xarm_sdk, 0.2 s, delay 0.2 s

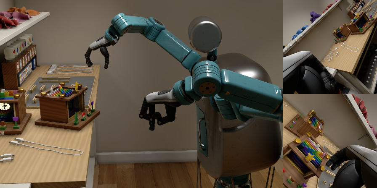R 579 -210 266, 2 -19 -98, 93 -36 9, 60, tips 15 10 124, 24 84 126, 6 84 126. L 397 461 240, 22 -14 -97, -84 48 -26, 0, tips 21 -44 81, 18 -47 124, 6 -44 75. Base. Camera 486 1433 638, -6 -95 -30, -100 6 1
right.set_servo_cartesian([579.2, -210.4, 265.9, 175.0, 9.8, 68.0])
right.set_gripper_position(527)
right.move_thumb(15.0, 9.5, 124.5)
right.move_index(23.8, 83.8, 125.7)
right.move_middle(6.3, 84.4, 125.7)
left.set_servo_cartesian([396.9, 460.9, 240.4, -164.9, -0.4, -120.2])
left.set_gripper_position(0)
left.move_thumb(20.9, -44.3, 80.5)
left.move_index(17.6, -47.2, 124.4)
left.move_middle(6.1, -43.5, 74.6)
base.move(0.0, 0.0, 0.0)

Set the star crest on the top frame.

right.set_servo_cartesian([569.6, -210.6, 265.9, 175.4, 9.9, 67.9])
right.set_gripper_position(531)
right.move_thumb(15.0, 9.3, 124.5)
right.move_index(23.7, 84.7, 125.6)
right.move_middle(6.3, 84.6, 125.7)
left.set_servo_cartesian([397.0, 461.0, 240.1, -164.9, -0.4, -120.2])
left.move_thumb(21.4, -44.1, 80.6)
left.move_index(17.5, -48.2, 125.0)
left.move_middle(6.1, -43.6, 74.6)
